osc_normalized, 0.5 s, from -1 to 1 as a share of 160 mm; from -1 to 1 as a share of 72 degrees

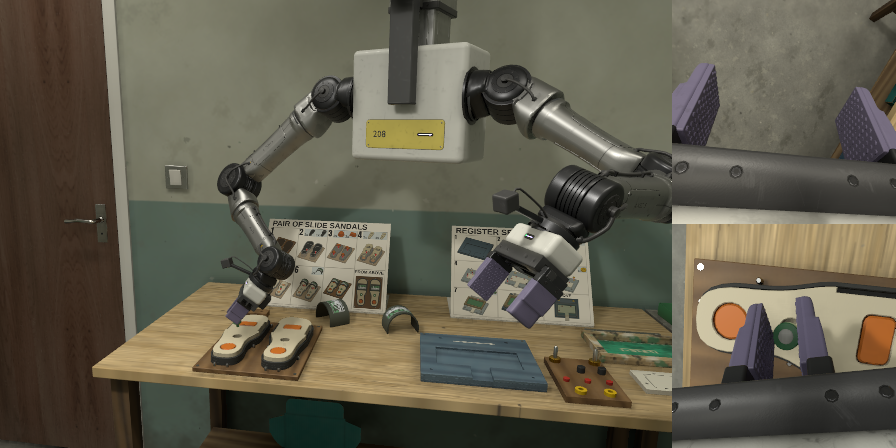R 328 -347 100, 39 -49 -78, -78 -63 0, 21. L 565 376 355, 45 -45 -77, -71 -71 0, 94. Base. Camera 1224 532 576, -83 -53 -19, -54 84 1

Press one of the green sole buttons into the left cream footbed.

[0.002, 0.000, -0.084, 0.000, 0.000, 0.000, 0.74, 0.000, 0.000, 0.000, 0.000, 0.000, 0.000, -1.00, 0.000, 0.000, 0.000]
